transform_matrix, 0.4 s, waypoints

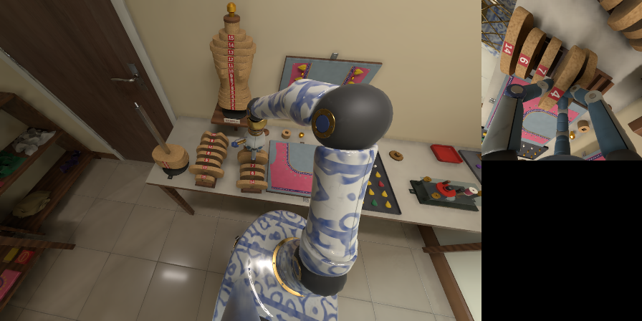R 425 262 137, 1 0 -100, 96 28 1, 12, tips 0 -22 146, 1 7 144, -9 8 142. Base. Camera 6 174 743, 50 18 -85, 33 -94 0
matrix: -0.279 0.960 0.007 0.425 0.960 0.279 0.001 0.262 -0.001 0.007 -1.000 0.137; gripper: 0.012; thumb: 0.000 -0.022 0.146; index: 0.001 0.007 0.144; middle: -0.009 0.008 0.142
base: 0.000 0.000 0.000

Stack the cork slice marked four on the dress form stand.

matrix: -0.264 0.954 0.141 0.407 0.964 0.264 0.015 0.304 -0.023 0.140 -0.990 0.270; gripper: 0.011; thumb: 0.000 0.004 0.132; index: -0.018 -0.015 0.124; middle: 0.011 -0.006 0.127
